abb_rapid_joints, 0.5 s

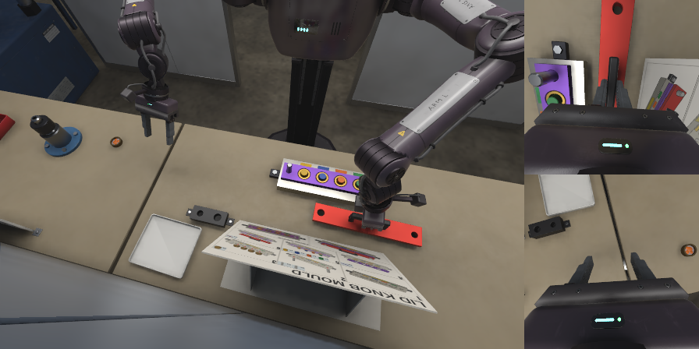R joints 95 103 -97 128 -64 -20 -56, 422 -430 143, 48 -12 -87, -25 -97 0, 70. L joints 102 22 -124 79 -73 8 49, 555 211 57, 2 22 -97, 100 -10 0, 16. Torso joints 755. Base. Camera 825 -18 767, -45 -12 -88, -17 98 -4
T_ROB_R: MoveAbsJ [95.1,103.1,-96.9,128.0,-64.5,-20.2,-55.7], vmax, fine, tool0;
T_ROB_R: g_MoveTo 69.5;
T_ROB_L: MoveAbsJ [101.9,22.5,-124.3,78.6,-72.9,8.1,48.9], vmax, fine, tool0;
T_ROB_L: g_MoveTo 15.8;
Set_torso [755.1];
Set_base [0.0,0.0,0.0];

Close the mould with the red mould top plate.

T_ROB_R: MoveAbsJ [95.2,103.2,-96.9,128.1,-64.5,-20.2,-55.7], vmax, fine, tool0;
T_ROB_L: MoveAbsJ [113.8,28.3,-124.3,91.8,-75.0,9.8,35.5], vmax, fine, tool0;
T_ROB_L: g_MoveTo 8.6;
